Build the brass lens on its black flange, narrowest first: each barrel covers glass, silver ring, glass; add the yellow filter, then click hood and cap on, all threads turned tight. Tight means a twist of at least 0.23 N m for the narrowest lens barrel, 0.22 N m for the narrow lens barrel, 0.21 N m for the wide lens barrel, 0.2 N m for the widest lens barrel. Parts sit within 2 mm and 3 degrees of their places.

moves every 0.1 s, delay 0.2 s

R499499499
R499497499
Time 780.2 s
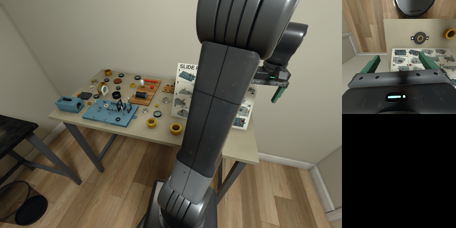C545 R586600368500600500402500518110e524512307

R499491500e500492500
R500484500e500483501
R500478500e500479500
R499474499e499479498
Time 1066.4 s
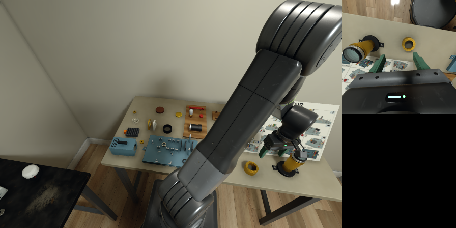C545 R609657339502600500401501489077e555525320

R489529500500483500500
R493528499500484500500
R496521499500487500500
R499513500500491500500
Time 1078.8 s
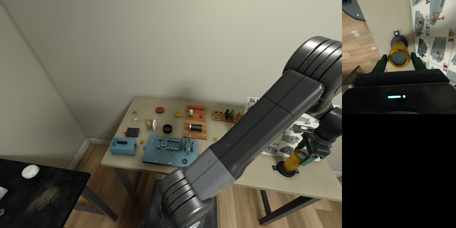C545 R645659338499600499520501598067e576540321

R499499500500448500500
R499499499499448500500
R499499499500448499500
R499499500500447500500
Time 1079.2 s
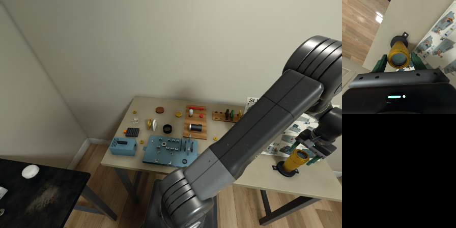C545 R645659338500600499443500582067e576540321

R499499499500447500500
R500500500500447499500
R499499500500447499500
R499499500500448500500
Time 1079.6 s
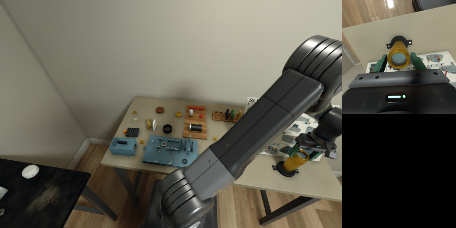C545 R645659338500600499401500515067e576540321

R499499499500448500500
R499499499500448500500
R499499500500447500500
R499499500500447499500
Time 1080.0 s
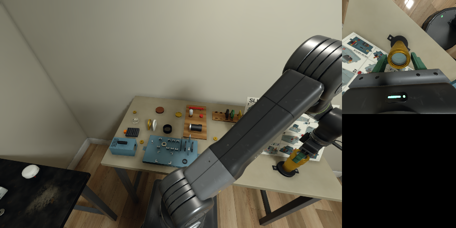C545 R645659338501600500421501438067e576540321

R499499499500448499500
R498499499500454500500
R499499500500463500460
R499499500500479500460
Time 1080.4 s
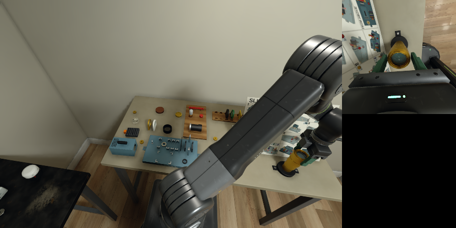C545 R645659338501600501490501400067e576539321

R499499500500495500460
R499499499500514500500
R499499499500531500490
R499499499500543500490
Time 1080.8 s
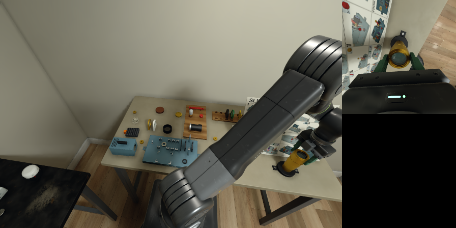C545 R645659339500600501525501403059e576540321

R499499499500550500490
R499499499500553500500
R499499499500553500500
R499499499500553500500
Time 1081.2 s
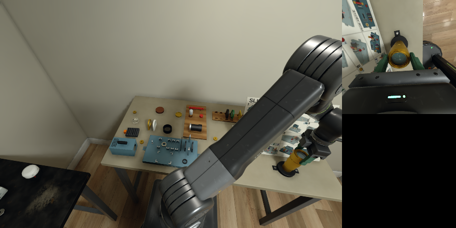C545 R645659338500600501465501407059e576540321

R499499499500553500500
R499499499500553500500
R499499499500553500500
R499499499500552500500
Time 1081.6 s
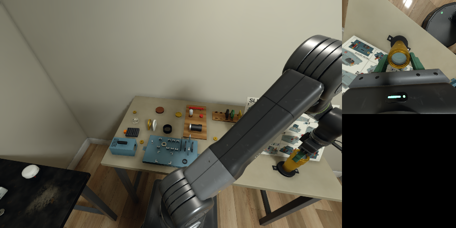C545 R645659338501600500407501462059e576540321

R499499499500552500500
R499499499500553500500
R498499499500553500500
R498499499500553500500
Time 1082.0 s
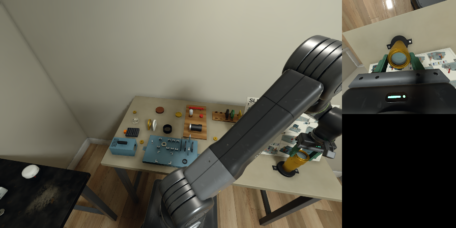C545 R645659339501600499409501541059e576540321

R498499499500553500500
R498499499500553500500
R498499499500553500500
R498499499501552500500
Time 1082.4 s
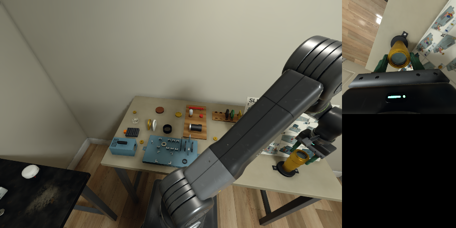C545 R645659339500600499468501595059e576540322

R498499499501552500500
R498499499500553500500
R498499499500553500500
R498499499500553500500
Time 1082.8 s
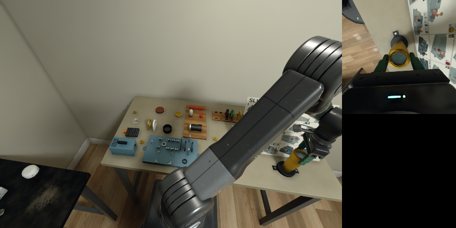C545 R645659338499600499546501589059e576540321

R498499500500553500500
R498499500500553500500
R498499500500553500500
R499499500500552500500
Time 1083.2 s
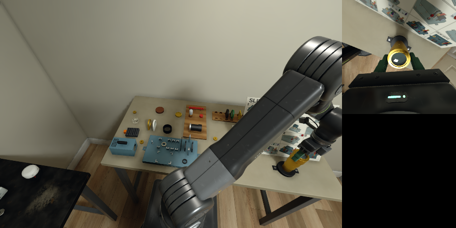C545 R645659338499600500596501527059e577540321

R499499500500551500500
R499499500500546500500
R499499499500537500500
R499499499500522500500
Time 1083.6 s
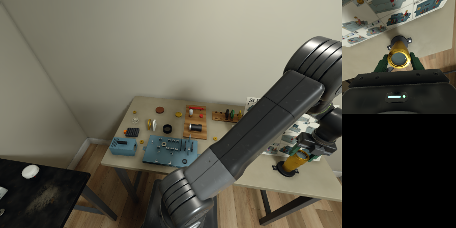C545 R645659339499600501586501449059e577540321

hold
hold
hold
R499499500500499500510
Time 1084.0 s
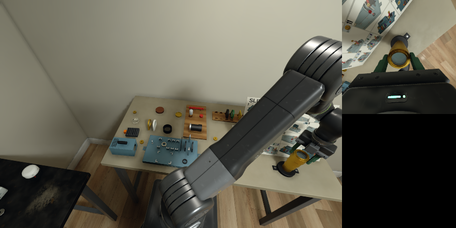C545 R645659338499600501563501422059e577540321

R499499500500497499508
R499499500500484499500
R499499499500469500500
R499499499500457500500
R499499500500450500500
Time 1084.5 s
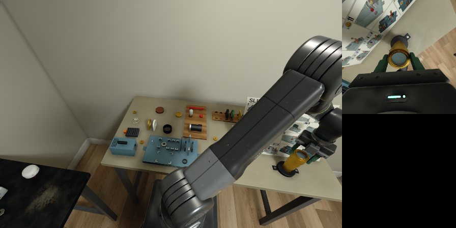C545 R645659339500600501571501430059e576540321

R498499500500448500500
R498499499500447500500
R499499499500447499500
R499499499500448500500
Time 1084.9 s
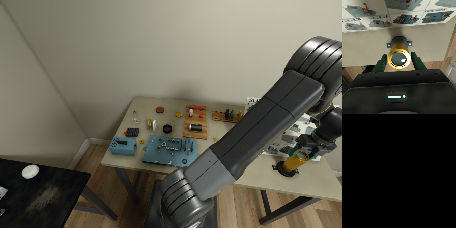C545 R645659339499600500600501494067e577540321

R499499499500448500500
R499499500500448500500
R499499500500448500500
R499499499500447500500
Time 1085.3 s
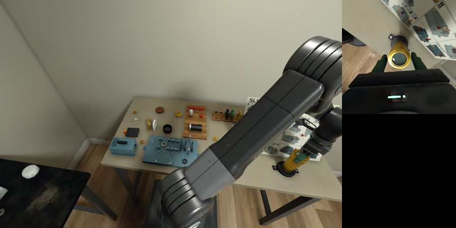C545 R645659338499600500573501569067e577540321

R499500499500447500500
R499499499500448500500
R499499499500447500500
R499499499500447500500
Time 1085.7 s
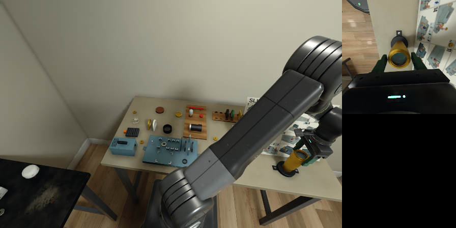C545 R645659338499600499500501600067e576540321

R499499500500448499500
R499499500500448499500
R499499500500447500500
R500499500500447500500
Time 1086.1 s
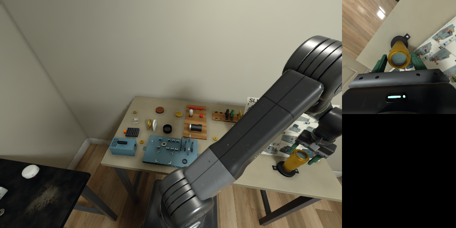C545 R645659338500600499428501569067e576540321

R500499499500447500500
R499499499500448499500
R499499500500448499500
R499499500500447500500
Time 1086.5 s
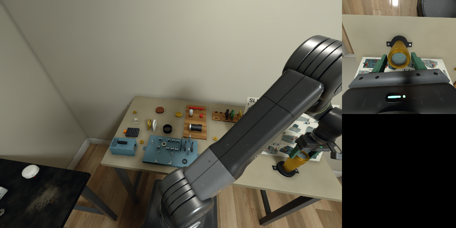C545 R645659338500600500400500494067e576540321

R499499500500447500500
R499499499500448500500
R498499499500448500500
R498499500500448499500
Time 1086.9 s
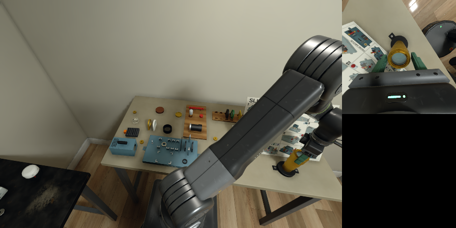C545 R645659339501600501435501424067e576540321

R499499500500454499500
R499499500500463500460
R499500499500478500460
R499499499500495500460
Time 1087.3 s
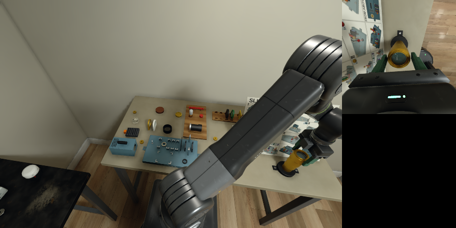C545 R645659339501600501507501400067e576539321

R499499499500515500500
R499499500500531500460
R499499500500543500490
R499499499500550500490
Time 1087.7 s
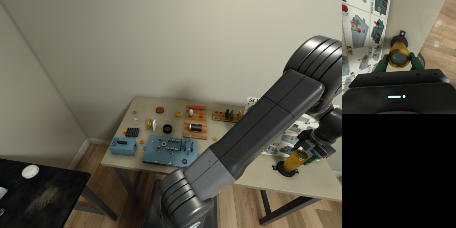C545 R645659338500600501516501401059e576540321

R499499499500552500490
R499499499500553500500
R499499499500553500500
R499499499500553500500
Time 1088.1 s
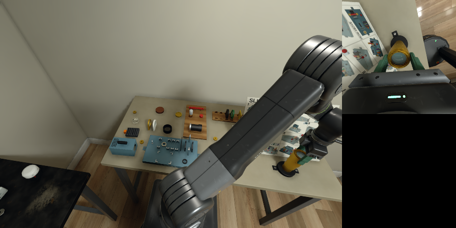C545 R645659339501600501446501416059e576540321

R499499499500553500500
R499499499500553500500
R499499499500552500500
R499499498500552500500
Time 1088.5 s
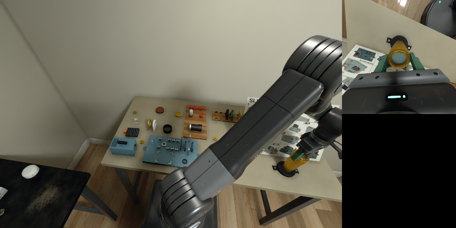C545 R645659339501600500402501482059e576540321

R499499498500553500500
R498499499500553500500
R498499499500553500500
R498499499500553500500
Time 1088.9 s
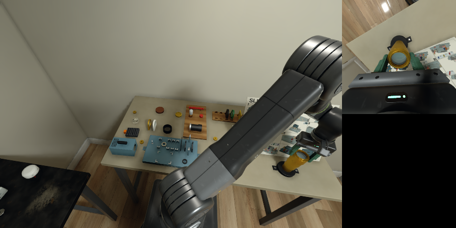C545 R645659338500600499419501559059e576540321

R498499499500553500500
R498499499500553500500
R498498499500552500500
R498498499500552500500
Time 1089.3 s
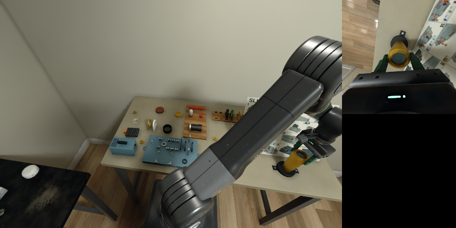C545 R645659339500600499487501599059e576540322

R498498499500553500500
R498498499500553500500
R498498499500553500500
R498498500500553500500
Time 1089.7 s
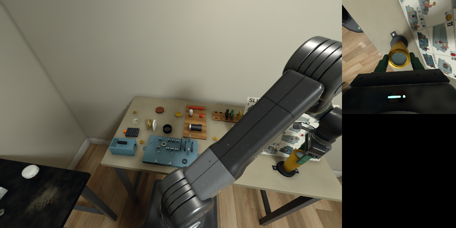C545 R645659338499600499563501578059e576540321

R498498500500553500500
R498498500500553500500
R499498500500553500500
R499498500500551500500
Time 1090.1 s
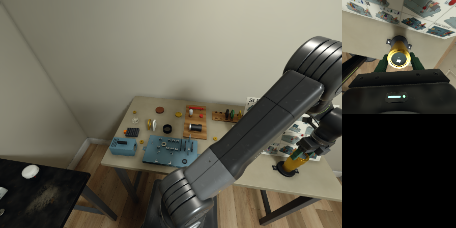C545 R645659338499600500600501507059e576540321

R499498500500546500500
R499498500500537500500
R499498500500521500500
R499498500500507500500
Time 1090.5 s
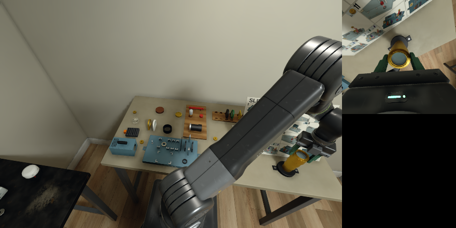C545 R645659339499600501576501436059e576540321

hold
hold
R499498500500500500510
R499498500500497500508
R499498500500485500500
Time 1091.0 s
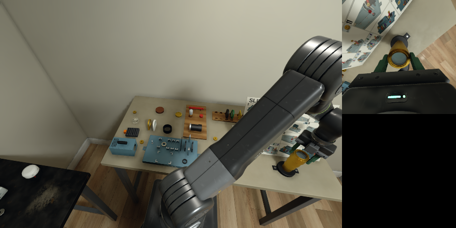C545 R645659339499600501563501422059e576540321

R499498499500471500500
R499498499500460500500
R498500499500454500500
R498500499500451500500
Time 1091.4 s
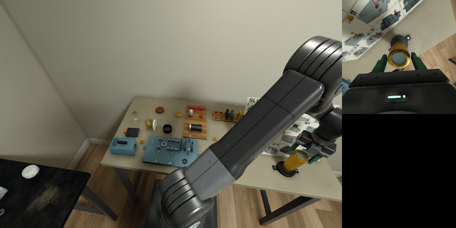C545 R645659339499600501579501439067e576540321

R499499499500451500500
R499499500500451500500
R499499500500451500500
R499499499500451500500
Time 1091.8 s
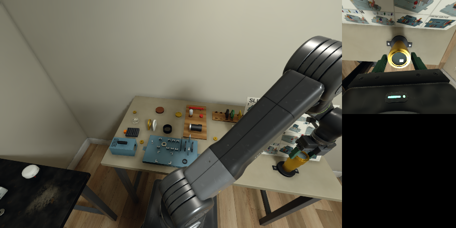C545 R645659338499600500600501508067e576540321

R499499499500451500500
R499500499500451500500
R499500499500451500500
R499499499500451500500
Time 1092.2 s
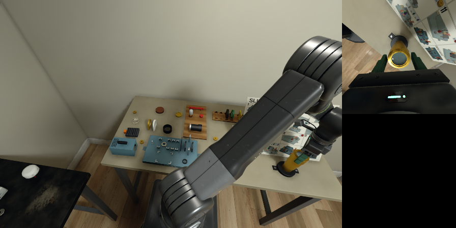C545 R645659338499600499567501574067e576540321

R499499500500451500500
R499499500500451500500
R499499499500451500500
R499499499500451500500
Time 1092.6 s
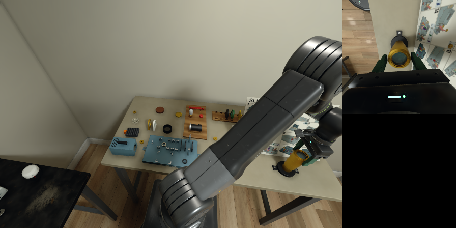C545 R645659338500600499497501600067e576540321

R499499499500451500500
R499499500500451499500
R499499500500452499500
R499499500500457500500
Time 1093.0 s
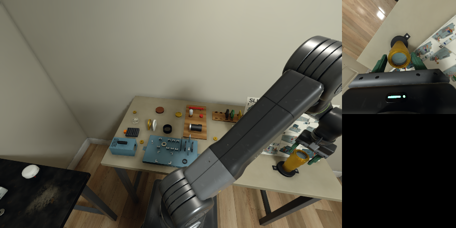C545 R645659338500600499429500571067e576540321

R499499499500465500460
R499499499500480500460
R499499500500496499460
R499499500500515499500
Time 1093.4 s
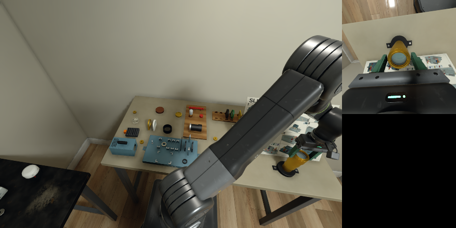C545 R645659338500600500401501513067e576540321

R499499499500530500500
R499499499500542500490
R499499499500549500490
R499499499500551500490
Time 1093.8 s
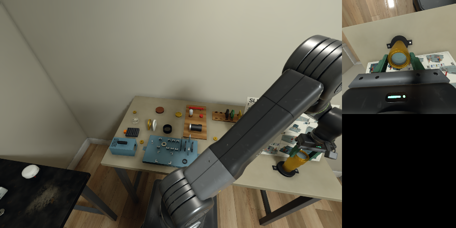C545 R645659338501600499405501531060e576540321

R498499499500552500500
R498499499500552500500
R499499499500552500500
R499499499501553500500
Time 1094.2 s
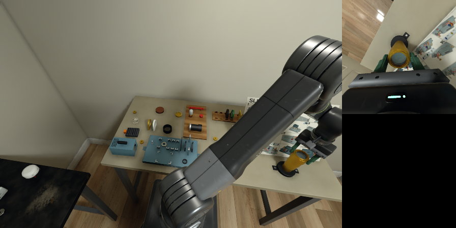C545 R645659338500600499454501589060e576540321

R498499499501552500500
R498499499500546500500
R499499499500538500500
R499499499500526500490
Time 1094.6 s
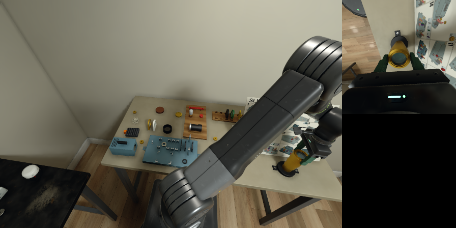C545 R645659338499600499531501595060e576540321

R498499499499515500490
R498499499499509500490
R498499499500506500500
hold
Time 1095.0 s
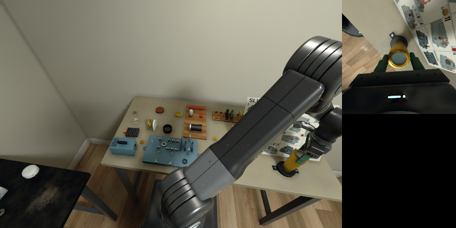C545 R645659339499600500564501577060e576540321

hold
hold
hold
R499499498499502500514
hold
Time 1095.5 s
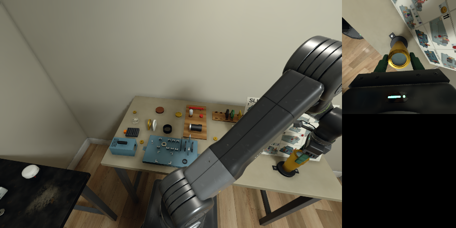C545 R645659339499600500567500575060e576540321

hold
R499499500500501500500
hold
hold
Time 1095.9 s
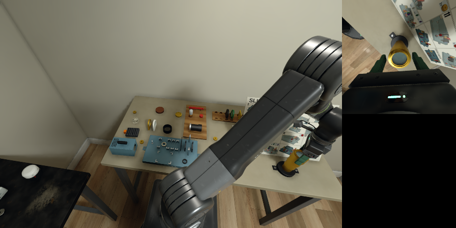C545 R645659338499600499568501574074e576540321

R499490500500498500500
R499479500500496500500
R497471501500495500500
R493467503500494500488
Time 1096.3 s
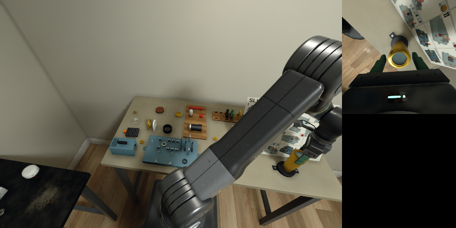C545 R645657338499600499567501574074e576539321

R481469510500492500500
R468474518500491500500
R459479523500490500500
R456484525500489500500
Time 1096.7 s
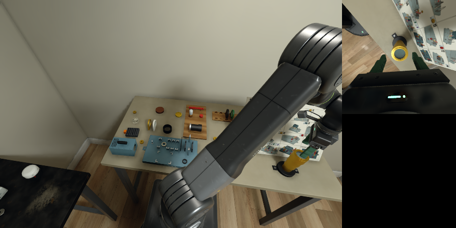C545 R641644341499600499560501580074e568533319

R455490527500490501500
R454494529501490501500
R455497530501490500500
R455499530500490500500
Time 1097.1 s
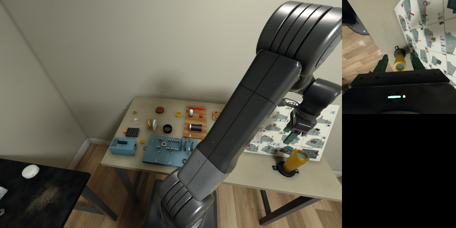C545 R623637352499600499546501589062e554525321

R456501531500490501500
R456502531500489501500
R456503532500489500500
R457504532501490500500
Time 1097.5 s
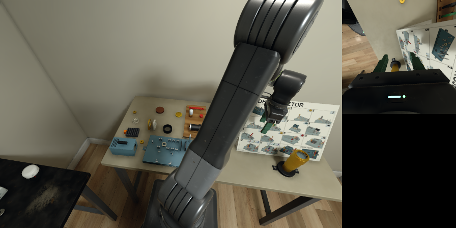C545 R603637366499600499532501595062e544522324

R457505532501490501500
R458506532500490501500
R458507532500490500500
R458507533501490500500
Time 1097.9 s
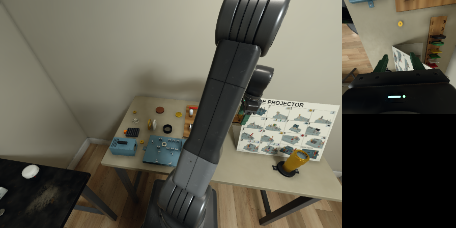C545 R584639381500600499516501599062e535522329

R458507532501490500500
R458508532500490501500
R458509532500490501500
R459509532501490500500
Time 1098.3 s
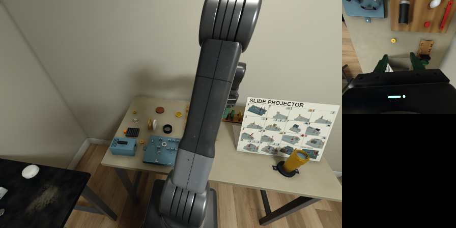C545 R566642396500600499500501600062e528524337

R459509532501489500500
R459510532501489501500
R459512531500490501500
R459512531500490500500
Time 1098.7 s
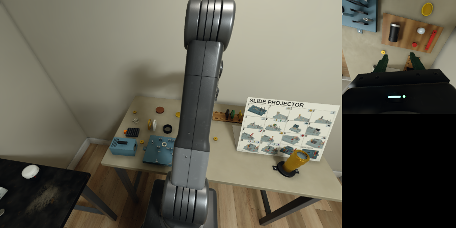C545 R548647411500600499484501599062e520528346

R460515531501490500500
R461518529501490501500
R464525527500490501500
R468531523500489500500
